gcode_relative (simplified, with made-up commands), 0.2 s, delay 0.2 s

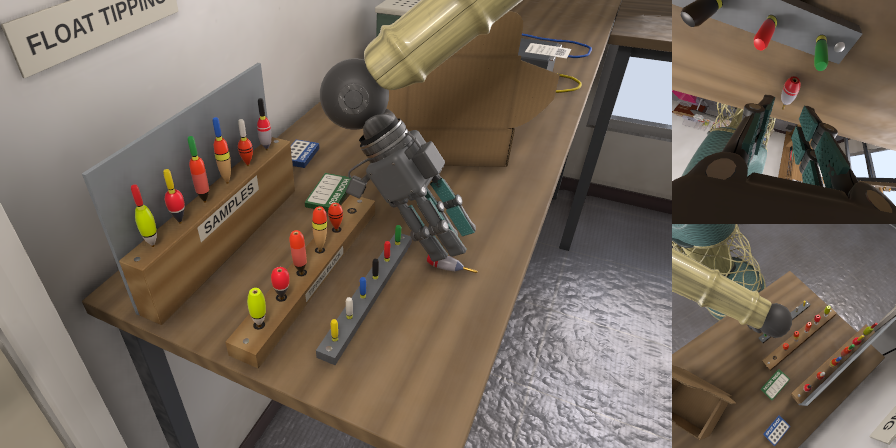R 672 -260 859, -61 6 -79, -11 -99 0, 36. Camera 603 321 1333, 29 -73 -62, -94 -35 -3

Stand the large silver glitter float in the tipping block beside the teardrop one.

G91 G1 X1.2 Y0.8 Z-10.9 A-0.3 B0.3 C0.0 S35.7
